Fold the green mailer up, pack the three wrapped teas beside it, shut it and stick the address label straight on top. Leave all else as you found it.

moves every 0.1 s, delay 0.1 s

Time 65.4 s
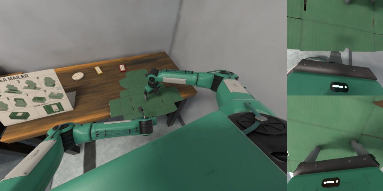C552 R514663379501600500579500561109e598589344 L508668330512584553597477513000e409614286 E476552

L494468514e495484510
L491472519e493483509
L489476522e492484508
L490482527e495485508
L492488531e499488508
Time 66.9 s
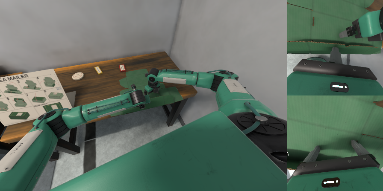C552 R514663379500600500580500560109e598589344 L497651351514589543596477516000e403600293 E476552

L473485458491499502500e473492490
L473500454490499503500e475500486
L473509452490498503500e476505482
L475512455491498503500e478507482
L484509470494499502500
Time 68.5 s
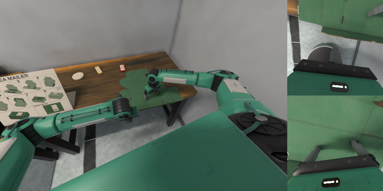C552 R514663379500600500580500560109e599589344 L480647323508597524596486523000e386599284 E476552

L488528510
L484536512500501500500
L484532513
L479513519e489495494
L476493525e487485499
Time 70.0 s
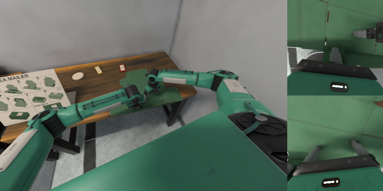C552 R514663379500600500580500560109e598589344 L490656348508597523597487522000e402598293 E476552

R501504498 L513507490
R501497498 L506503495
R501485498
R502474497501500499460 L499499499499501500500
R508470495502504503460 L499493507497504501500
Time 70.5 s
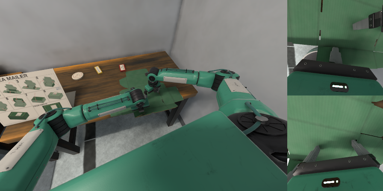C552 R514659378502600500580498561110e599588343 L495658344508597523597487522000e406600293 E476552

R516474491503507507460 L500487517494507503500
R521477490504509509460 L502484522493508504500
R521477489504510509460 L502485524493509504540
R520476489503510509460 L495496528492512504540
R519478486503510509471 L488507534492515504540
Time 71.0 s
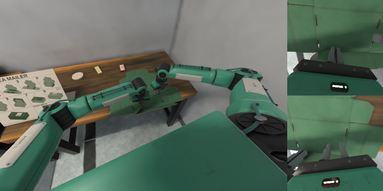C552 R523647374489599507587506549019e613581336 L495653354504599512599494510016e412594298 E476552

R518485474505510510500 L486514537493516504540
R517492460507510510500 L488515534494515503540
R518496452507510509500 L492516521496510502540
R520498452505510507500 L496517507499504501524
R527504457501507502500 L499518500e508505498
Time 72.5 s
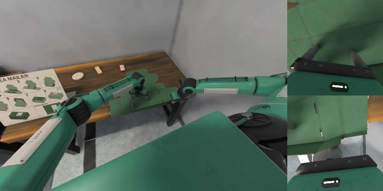C552 R550655360482597516595513528000e638565313 L489664371500600500599500487110e427591304 E476552

R460487517
R455495505
R457502493
R466508481
R476512474
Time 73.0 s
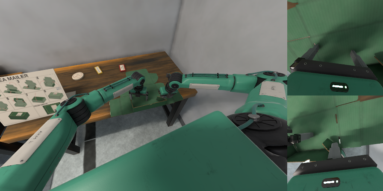C552 R531652364482597516595513528000e628576325 L489664370500600500599500487110e427591304 E476552

R484516471
R487514475
R493508484
R497500495
R501484512497499501500
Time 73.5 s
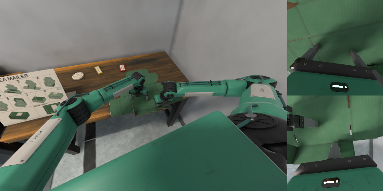C552 R524657354482597517595513528000e623583327 L490664370500600500599500487110e427591304 E476552

R504469528494499502500
R510464538492499505500
R517470541491499508540 L500506499
R524477543491499510540 L500496499
R527484543491499512540 L501485498501499499460
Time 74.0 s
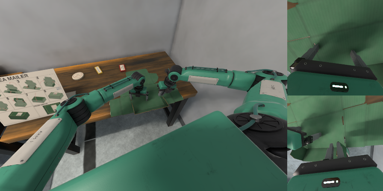C552 R529643370473596504593525527023e626575327 L490664370500600500599500487110e427591303 E476552

R525494544492499512526 L505482492504496499460
R522504545493499512500 L508486485506492499460
R520511546494499512500 L510492482508489499460
R519514547494500512500e481516515 L512493482508488500460e491501497
R515517546494500513500 L513494483508489500460
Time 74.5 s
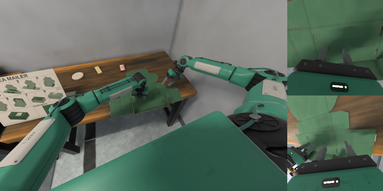C552 R542644393453588490584548524059e626575326 L493658365501600509600500500038e421591302 E476552

R509519543495500515500 L513494483508489499471
R497522534495500515500 L513499480508489498500
R487522525496500514500 L516505478508489497500
R487514513498500509500 L518513479507491497500
L518517483505493498500
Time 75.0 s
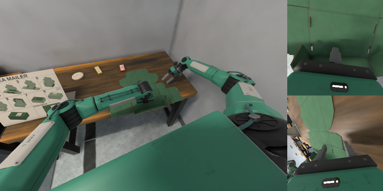C552 R542655411432571482569570518059e610588335 L501658355500597524598495519000e418594300 E476552

R500499499 L513514489503496499500
L505508495
L499505499
L498505500
L498506500e502500501
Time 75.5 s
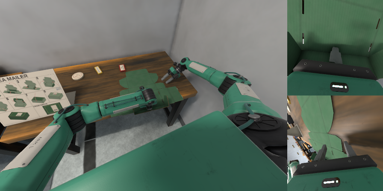C552 R542656412432571482568571518059e608590336 L506663351500596527597493524000e421600298 E476552

L498506500
R499499499
hold
L498501499
hold
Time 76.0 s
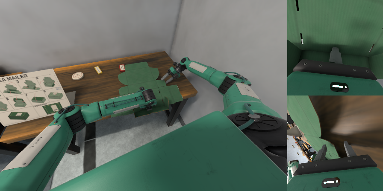C552 R541656412432571482569571518059e608590336 L505665352501596527597493524000e421599298 E476552

R499499498
R493499496
R487499494500499500500
R483500493 L498499499
R484500493500499500500 L498497499
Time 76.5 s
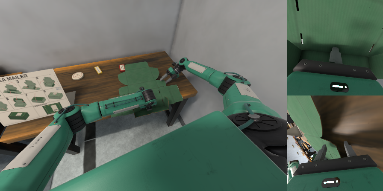C552 R538656411432571481568571518059e608590336 L505665352501596527597493524000e421599298 E476552

R489500495500499500500 L498495499
L497493501
L494485507
L490478514500500500540
L485482523503499502540
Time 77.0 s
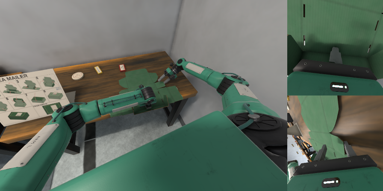C552 R534656409432571481568571519060e607591336 L504660354500596527597493524000e420598298 E476552

L481493531506499504540e501487506
L480499536507499505540
L479500536507499505540
L479499535507498505540
L480500533507498505522
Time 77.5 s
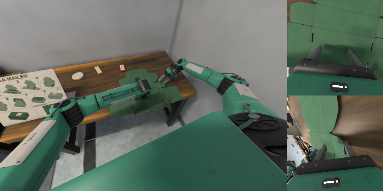C552 R535656409432571481568571519060e607591336 L494658371493593536597498525098e420592301 E476552

L488507521505499503500
L496514507e507504500
L499517499e506506499
R498497498500499500490 L499515498
R492491494497496499500 L499509498
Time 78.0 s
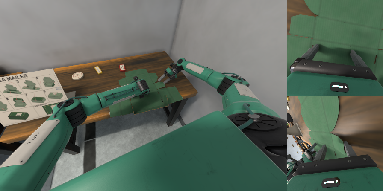C552 R535656409432571481568571519060e607591336 L490663379489590541597500526110e423593302 E476552

R484487491493493497494e483495514 L499509498
R482489492491490494500
R484492495491490491500
R488495496493491487500
R490498496495493484500
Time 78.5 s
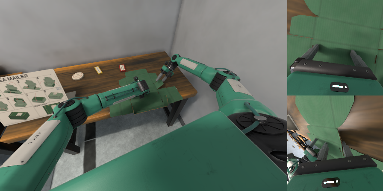C552 R528652407443574463572566520046e599589343 L490663379488590542596500526110e423593302 E476552

R493499497496494482500
R493500497497495482497
R493500498497496482500
R493501497497496482500
R493501497497497482500
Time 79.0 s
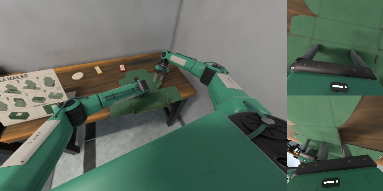C552 R525652406472584454587542524044e586585351 L490663379488590542596500526110e423593302 E476552

R492501497497497481500
R491501496497498481500
R489500495498498481500
R487500493499499481500e466494508
R483501491500499483500
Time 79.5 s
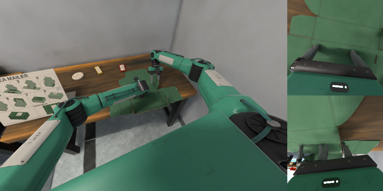C552 R520652404503586449596513526044e571583356 L490663379488590542596500526110e423593302 E476552

R478507489500499489500
R476514488
R480519491
R486519494
R492513497500500500500
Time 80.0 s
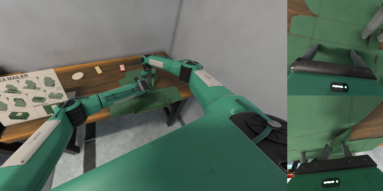C552 R511658400515585449596500527044e559584357 L490663379488590542596500526110e424593302 E476552

R498503499
R505491501
R511482503500500500486
R517479506
R521483508499500500500
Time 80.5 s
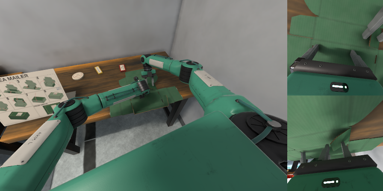C552 R512656400515585449596500527030e559584357 L491663379488590542597500526110e424593302 E476552

R523492510497500499500
R522499511495500499500
R513502507
R505500502
R501499499500500499500
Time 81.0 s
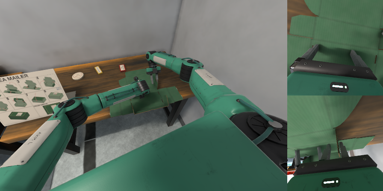C552 R522654405515582445596500527029e559583357 L491663379489590542597500526110e424593302 E476552

R500499499
hold
hold
R504498502500500500494
R508497504
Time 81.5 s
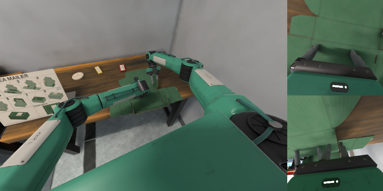C552 R522653405516582445596500527029e559583357 L490663379488590542596500526110e424593302 E476552

R507497503500500500494
R503499500500500500494
R500499499
R499499499501500500494
R500498498505500501500e514495501
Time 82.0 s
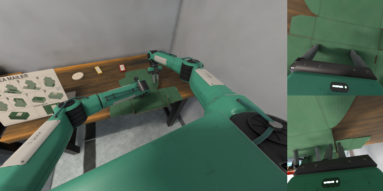C552 R524653406516582445596500527011e559582357 L490663379488590542596500526110e424593302 E476552

R501497496509500502496
R503494494513500504500
R502493492516500505497
R502493491518500505500
R502494491518500505500
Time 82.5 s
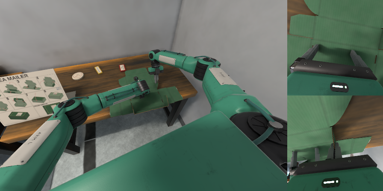C552 R525651404511593464596500527002e577579356 L490663379489590542597500526110e424593302 E476552

R502494491518500505500 L499509498
R503495490517501505500
R503495490517500505504
R503496490517500505500e531492486
R502496489518500505500
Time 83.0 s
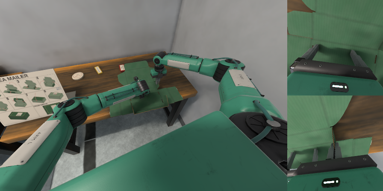C552 R526649400501600496596500527002e598576348 L490663379489590542597500525110e423593302 E476552

R502497489518500505500
R502498489517500505500
R503498489517500505500
R503499489517499505500
R503500489517499505500
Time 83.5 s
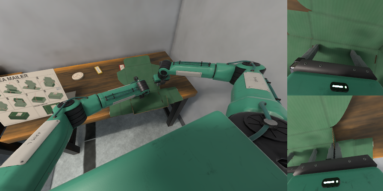C552 R527648395492595529596500526003e612574340 L490663379489590542597500525110e423593302 E476552

R503502487516500504500
R503504485513500503500
R503507483507500502500
R504510482
R504514481499499499500
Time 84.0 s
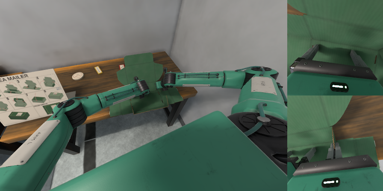C552 R529650389486585551597500526002e621575332 L490663379489590542597500524110e423593302 E476552

R504516483
R503517486
R502515490
R501512494
hold
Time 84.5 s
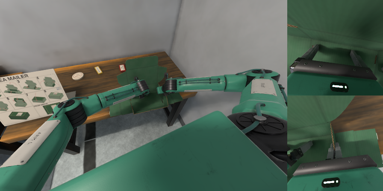C552 R531655384486585551596500526003e622577331 L490663379489590542597500524110e423593303 E476552

hold
hold
R500505498499500500505
R500507497
R501508495
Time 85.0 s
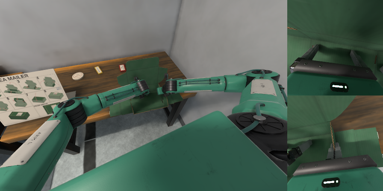C552 R531656383486585551596500527003e623577330 L490663379489590542597500524110e423593302 E476552

R501508495 L498506499
L499492495
R499504498 L500476491499498499495
R498503503 L497465493499500496500
R497502508 L492465498498503493495e479485501
